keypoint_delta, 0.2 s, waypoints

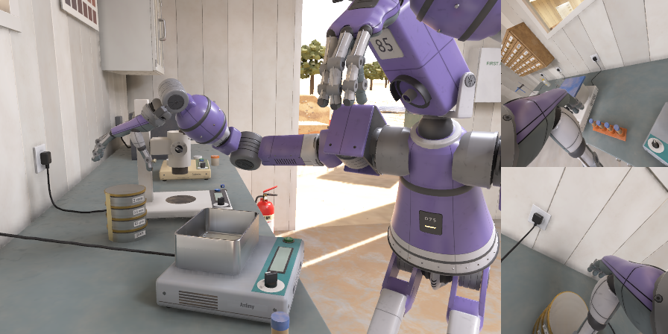R -330 193 959, -16 99 1, -98 -16 6, 96, tips 15 -24 116, 21 118 117, 4 119 118, -13 119 114. L 129 10 517, 0 100 0, 59 0 81, 96, tips 15 12 123, 21 -106 124, 4 -106 125, -13 -107 122. Camera 394, 0 20 98, 100 -1 0

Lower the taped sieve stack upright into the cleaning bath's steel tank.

R490529502496501498497497507t500500500i500500500m500499500 L500500500
